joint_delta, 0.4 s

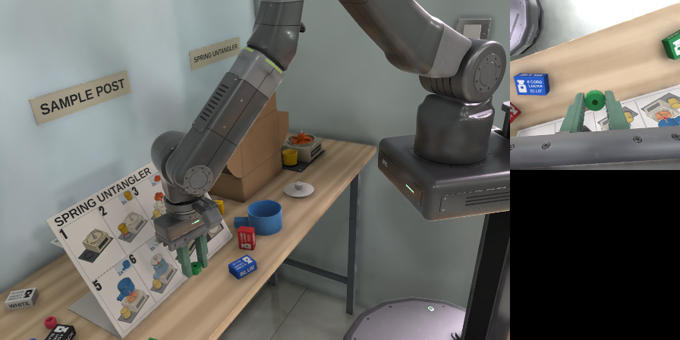R joints -20 64 73 0 43 72, 626 135 825, 1 0 -100, 79 61 1, 26. Torso joints 530. Base. Camera 556 774 1321, -8 -89 -44, -99 12 -7

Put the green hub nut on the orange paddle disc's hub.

R533450593503462294489
